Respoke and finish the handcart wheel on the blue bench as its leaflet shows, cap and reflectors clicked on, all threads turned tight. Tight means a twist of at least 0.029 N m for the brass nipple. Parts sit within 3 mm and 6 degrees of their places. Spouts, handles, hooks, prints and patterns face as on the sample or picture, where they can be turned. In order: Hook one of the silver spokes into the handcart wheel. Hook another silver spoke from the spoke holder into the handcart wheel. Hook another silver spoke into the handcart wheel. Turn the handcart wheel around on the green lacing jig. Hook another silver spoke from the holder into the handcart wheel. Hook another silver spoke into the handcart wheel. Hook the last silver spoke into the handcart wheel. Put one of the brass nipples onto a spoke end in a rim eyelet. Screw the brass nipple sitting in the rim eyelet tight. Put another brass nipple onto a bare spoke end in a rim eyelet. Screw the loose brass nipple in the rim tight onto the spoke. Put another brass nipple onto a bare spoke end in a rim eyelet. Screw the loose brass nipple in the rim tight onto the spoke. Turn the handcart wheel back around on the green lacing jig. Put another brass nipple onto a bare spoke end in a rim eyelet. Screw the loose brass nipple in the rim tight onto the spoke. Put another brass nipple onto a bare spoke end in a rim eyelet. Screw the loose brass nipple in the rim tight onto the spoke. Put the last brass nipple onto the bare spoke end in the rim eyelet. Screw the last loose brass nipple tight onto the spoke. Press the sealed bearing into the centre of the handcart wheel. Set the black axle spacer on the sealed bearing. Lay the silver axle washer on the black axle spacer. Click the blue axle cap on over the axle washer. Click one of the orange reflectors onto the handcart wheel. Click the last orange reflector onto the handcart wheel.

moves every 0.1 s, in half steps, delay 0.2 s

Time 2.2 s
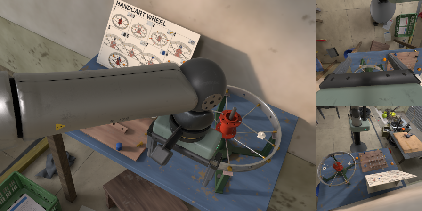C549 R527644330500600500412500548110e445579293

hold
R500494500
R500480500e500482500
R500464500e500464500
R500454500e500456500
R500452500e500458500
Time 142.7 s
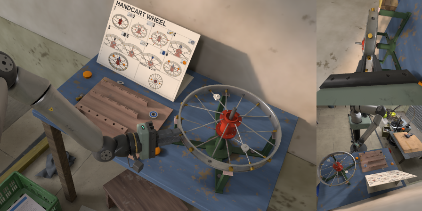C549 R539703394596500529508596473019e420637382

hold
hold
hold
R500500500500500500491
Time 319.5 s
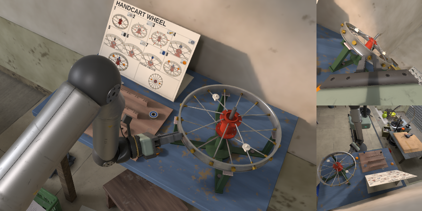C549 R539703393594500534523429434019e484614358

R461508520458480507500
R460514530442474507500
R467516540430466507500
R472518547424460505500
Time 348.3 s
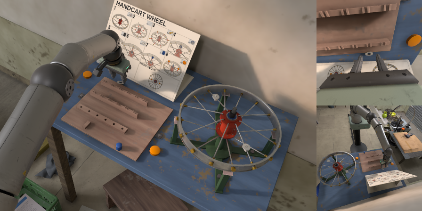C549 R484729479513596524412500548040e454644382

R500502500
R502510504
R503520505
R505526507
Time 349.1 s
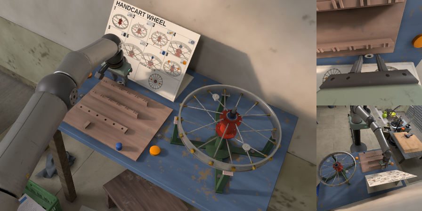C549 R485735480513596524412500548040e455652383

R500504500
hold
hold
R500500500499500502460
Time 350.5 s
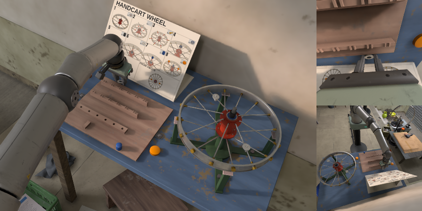C549 R486734480512596523412500548026e455654383

R540426463504500498500
R555424452507500498500
R567428446508500496500
R573434443508500494500
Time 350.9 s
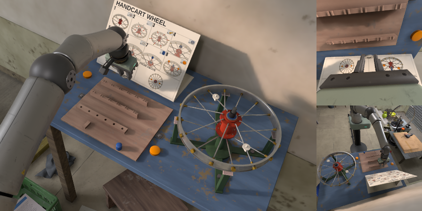C549 R493719473514595527412500548026e456633379

R575440443508500494500
R578444443508500496500
R582446441508500496500
R585450440509500495500
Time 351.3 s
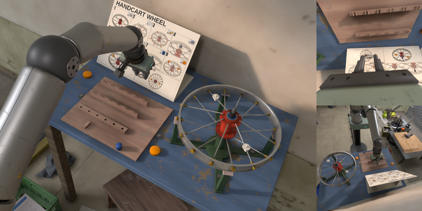C549 R509705460518593533412500548026e462613369

R585452440509500495500
R585454440509500495500
R586454439509500495500
R586456439509500495500
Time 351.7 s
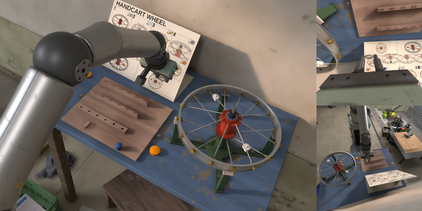C549 R527694447522589540412500548026e471601357

R586460439511500496500
R589464439511500496500
R589464439509500495500
R589466439509500495500
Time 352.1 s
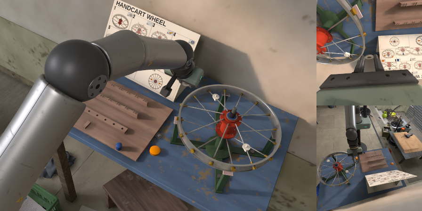C549 R546684433525585546412500548026e480595343

R589470439512500495500
R588480440512500495500
R583492443509500495500
R565504455505500497500
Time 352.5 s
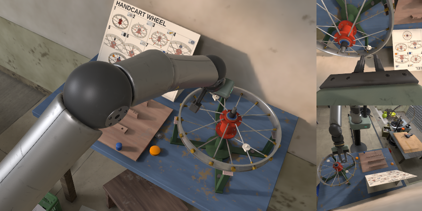C549 R566678418529580553412500548026e491593330

R548512467504500498500
R528514482
R513514490501500498500
hold
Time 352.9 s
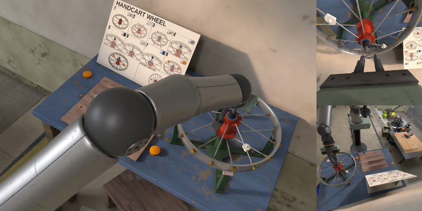C549 R579679409531577556412500548026e499597320

R500502500
hold
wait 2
R498504499
R498508499
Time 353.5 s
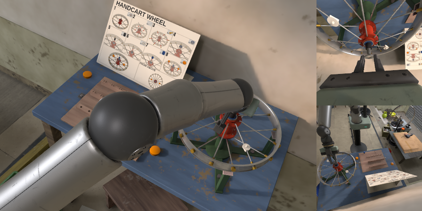C549 R580680408531576557412500548026e501598319

R498510499
R500512500
R501512498
R501510498
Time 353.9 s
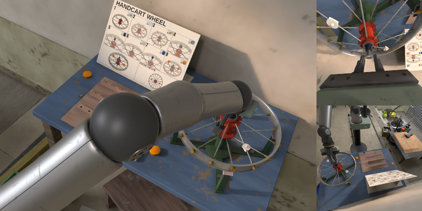C549 R580682408531576557412500548026e501598319

R500508500502502501500
R500510500
R500510500500500500500
R500510500
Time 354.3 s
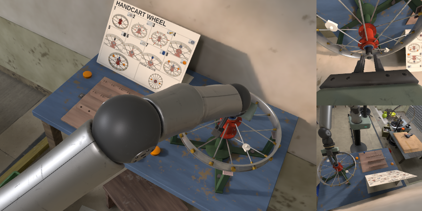C549 R580684408531576557413499549026e502599319

R500510500
R500510500
hold
hold
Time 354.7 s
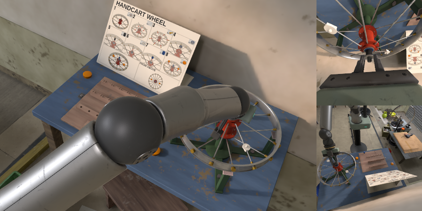C549 R580686408531576557412500548026e503600319

R500502500500500500511
hold
hold
hold
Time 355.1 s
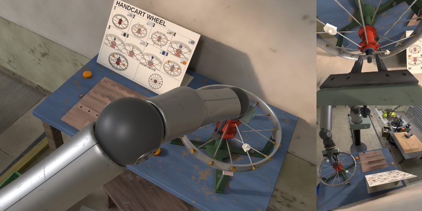C549 R580687408531576557412500548037e503600319

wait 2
R500494500
R498488499
R492478494
R483468486499500502500
R465462474
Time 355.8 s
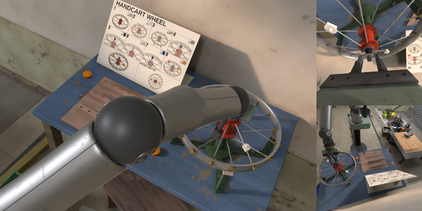C549 R579685408531576557412500548037e503600319

R445464463496502502497e450440479
R425474456492504506500
R408488458491504508500
R398506463488506508500
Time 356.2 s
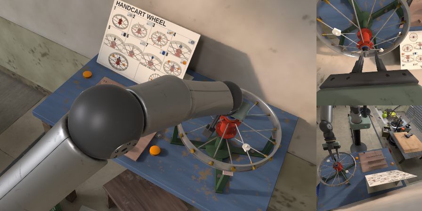C549 R570677402531578555413500549034e495590315

R392520471485508511500
R392536481484508513500
R396546488484508513500
R397552496484508513500
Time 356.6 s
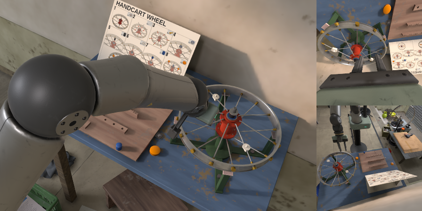C549 R547679395527584546416498554034e480579315

R399558500483508512500
R403562501484508510500
R405564505484508510500
R410568509484508510500
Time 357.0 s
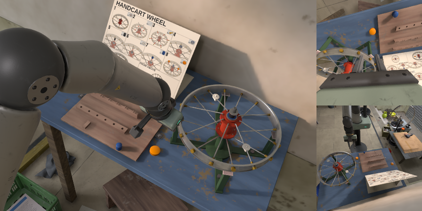C549 R524691394522591534420497559034e469576323

R411574510484508510500
R419578511485508509500
R425580513485508509500
R437576513488506508500
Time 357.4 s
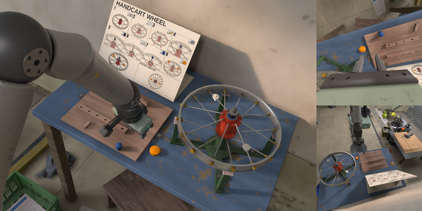C549 R504707396516596522424498565034e462579336

R451566512491504505500
R470548509495504503500
R481532508
R493516502
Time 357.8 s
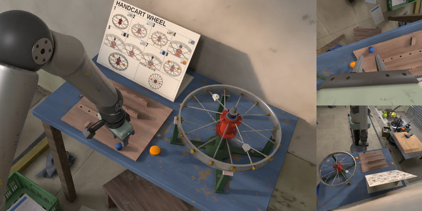C549 R492723399512598513427500568034e457588350

hold
hold
hold
R503510503
R505522504
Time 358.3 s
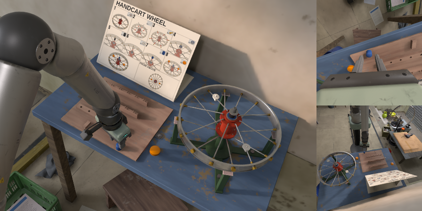C549 R490726400512598513427500569034e457591353

R505528504498500499500
R505528504
R502522504
R502514501
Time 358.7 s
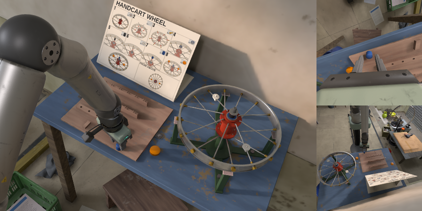C549 R491730400512599512427500569034e458594356

R502506501
hold
hold
R500500500500500500465
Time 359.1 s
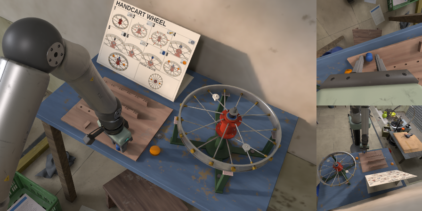C549 R491733401512598512427500569034e459596358

hold
hold
hold
hold
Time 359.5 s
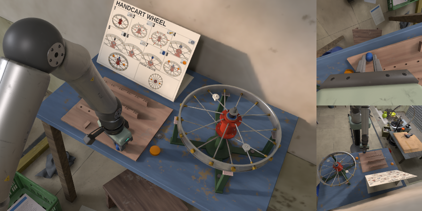C549 R492733401512598512427500569020e459596358

hold
R498494499
R500484497
R507464498
R516446500
R531428500
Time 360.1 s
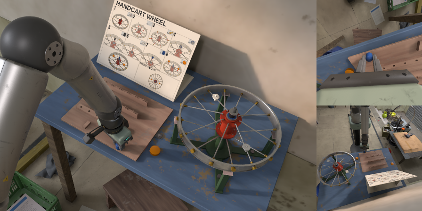C549 R492731400512598512427500569020e459595357

R547416502
R566414505
R579418508
R589424508
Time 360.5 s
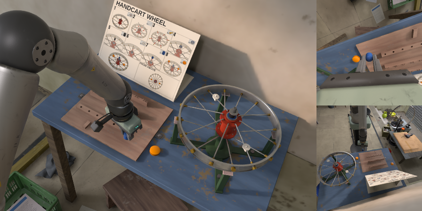C549 R500714401512598512427500569020e459587348

R595428510
R599434511
R601440513
R604442512
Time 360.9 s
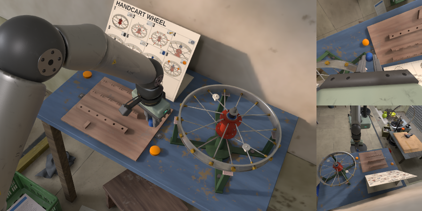C549 R520697402512599512427500569020e465584342

R605446511
R606450512
R608454513
R606458512
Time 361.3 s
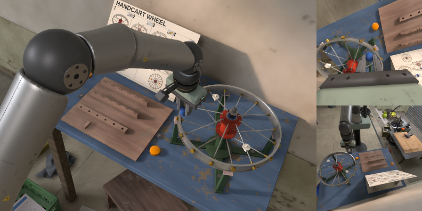C549 R543684404512599512427500569020e474589341

R604464512
R595476513
R584490512
R565504509
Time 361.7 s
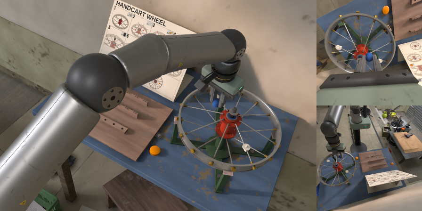C549 R566676407512599512427500569020e488601343

R545512506
R525514505
R510512503
R504506501
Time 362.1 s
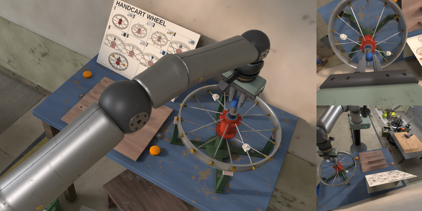C549 R579677408512599512427500569020e499618346

hold
R500500500
hold
hold
R498504499
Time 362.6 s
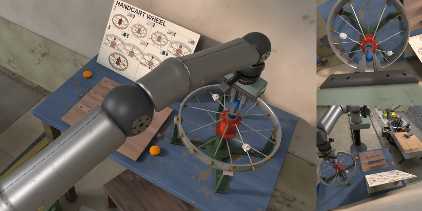C549 R580678408512598512427500569020e501621346

R498508499502500501500
R498510499
R500512497
R500510500
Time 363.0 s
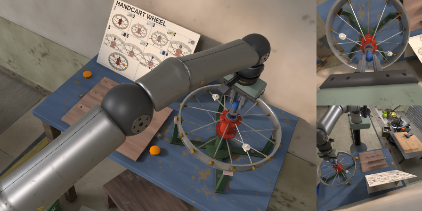C549 R580679408512598513427500569020e500620346

R500510500
R500512500
R499510502
R499510502
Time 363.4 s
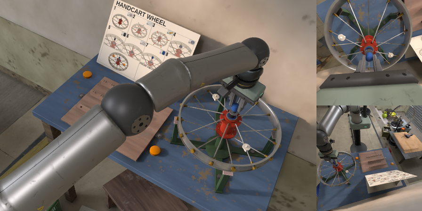C549 R580682408512598513427500569020e500620346

R500510500
hold
hold
R500504500
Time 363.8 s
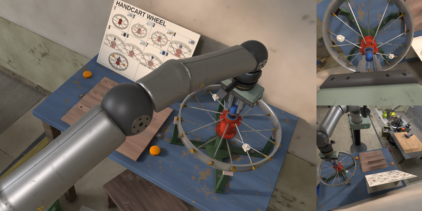C549 R580684408512598513427500569020e500620346

R500508500
R500512500
R500516500
R500520500
R500524500
R500528500
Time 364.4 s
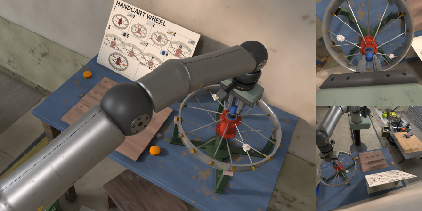C549 R580684408512598513427500569020e500620346

R500534500
R500538500
R500542500
R499544502
R499548502
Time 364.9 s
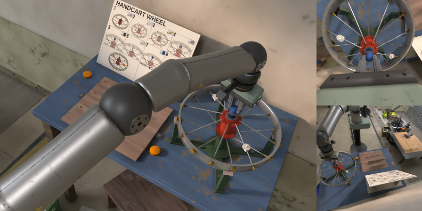C549 R580684408513598514427500569020e500619346

R499552502
R503504503500500500500
R502504501497500503500
hold
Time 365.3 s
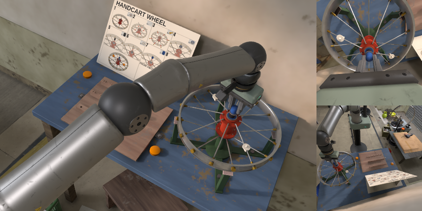C549 R580684408513598514427500569020e500619346

hold
hold
hold
R500500500500500500500
hold
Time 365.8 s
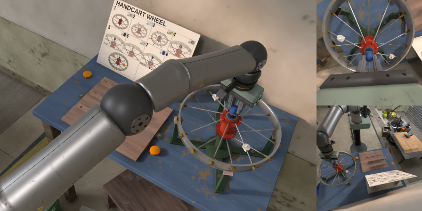C549 R580684408512598513427500569020e500620346

hold
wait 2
R500500500500500500511
hold
hold
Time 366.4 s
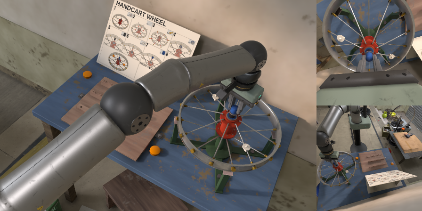C549 R580684408513598513427501569020e500620346

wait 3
R500496500
R497490500500502503500
R488480498500506503500
R477474494500510503519
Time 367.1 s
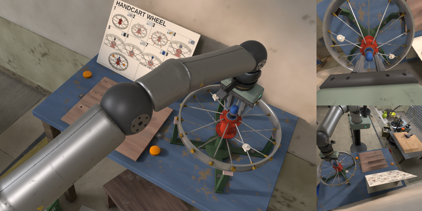C549 R580684408512598513427501568031e500619346

R455474489499520504500
R434482482499530507500
R412500477498540509500
R399520474497548510500
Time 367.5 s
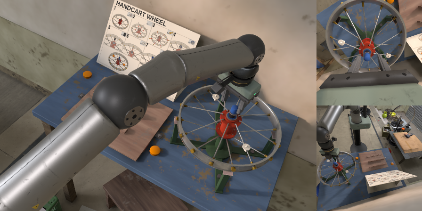C549 R574679406511599512434498575050e496612345

R397538475497550510500
R397550475497550510500
R400560477497548510500
R406570482495546509500
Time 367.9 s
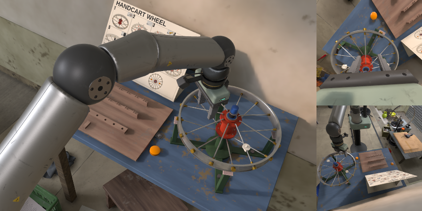C549 R553682402507599507463496593050e481596344

R415580487494544508500
R424588492495540506500
R439598499496534505500
R457604506496528505500
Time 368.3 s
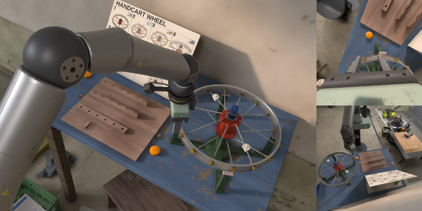C549 R532698398502600503499497600050e471592347

R474598510497520503500
R488584511499512502500
R497560510
R501538508500502500500
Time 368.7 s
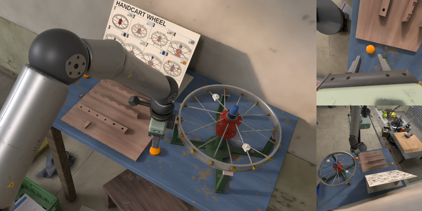C549 R522720399500600500521500598050e470600356

R502518504
hold
hold
hold
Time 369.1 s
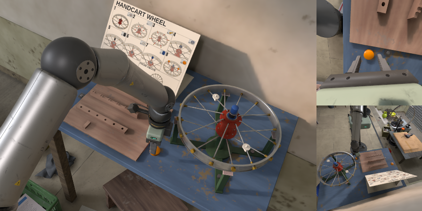C549 R521729401499600499524501597050e473607360

R501510498
R503522497
R503528497
R501526498501500498500
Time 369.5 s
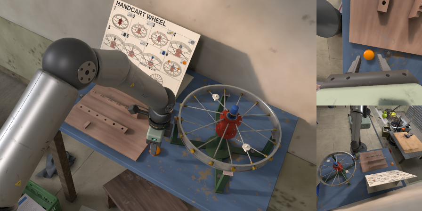C549 R522731400499600500523500597050e473607360

R500520500
R500514500
hold
R500502500
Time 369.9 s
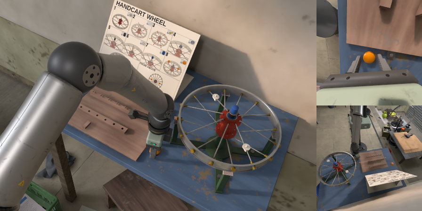C549 R522736400500600500523500597050e474610361

R500500500500498500460
R500500500500498500460
R500500500500500500460
hold
